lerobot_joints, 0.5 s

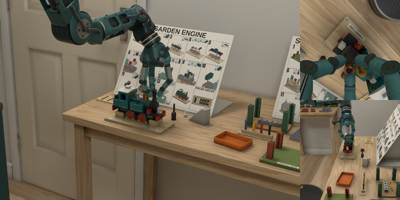R joints -5 21 74 -38 -82 -109, 524 -26 923, -1 0 -100, -43 90 0, 18, tips 0 -17 153, 15 9 153, -15 8 153. Torso joints 837. Base. Camera -600 -1058 1433, 69 64 -33, 69 -73 2
{"j1.pos": -5.3, "j2.pos": 21.0, "j3.pos": 74.2, "j4.pos": -37.6, "j5.pos": -82.0, "j6.pos": -109.4, "grip.pos": 12, "thumb_x.pos": 0.0, "thumb_y.pos": -17.0, "thumb_z.pos": 152.8, "index_x.pos": 15.3, "index_y.pos": 8.8, "index_z.pos": 152.9, "middle_x.pos": -14.6, "middle_y.pos": 8.4, "middle_z.pos": 152.8, "t1.pos": 836.5, "forward.pos": 0.0, "left.pos": 0.0, "turn_left.pos": 0.0}

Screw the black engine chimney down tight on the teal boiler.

{"j1.pos": 1.4, "j2.pos": 13.3, "j3.pos": 85.7, "j4.pos": -9.3, "j5.pos": -60.0, "j6.pos": -165.6, "grip.pos": 12, "thumb_x.pos": 0.0, "thumb_y.pos": -16.6, "thumb_z.pos": 152.8, "index_x.pos": 15.7, "index_y.pos": 8.3, "index_z.pos": 152.9, "middle_x.pos": -15.4, "middle_y.pos": 9.2, "middle_z.pos": 152.9, "t1.pos": 836.5, "forward.pos": 0.2, "left.pos": 0.0, "turn_left.pos": 0.0}
